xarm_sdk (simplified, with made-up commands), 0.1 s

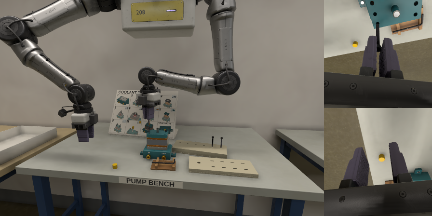R 219 -271 990, 0 0 -100, -100 -8 0, 34. L 108 -39 1054, 0 0 -100, 44 90 0, 9. Base. Camera 817 111 1240, -97 -13 -21, -13 99 -1
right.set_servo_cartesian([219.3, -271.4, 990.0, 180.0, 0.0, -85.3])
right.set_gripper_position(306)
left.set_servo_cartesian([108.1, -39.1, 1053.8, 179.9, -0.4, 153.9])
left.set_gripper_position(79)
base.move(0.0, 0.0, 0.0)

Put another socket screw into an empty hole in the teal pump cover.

left.set_servo_cartesian([107.5, -39.4, 1047.3, 179.6, -0.7, 154.0])
left.set_gripper_position(0)
base.move(0.0, 0.1, 0.0)
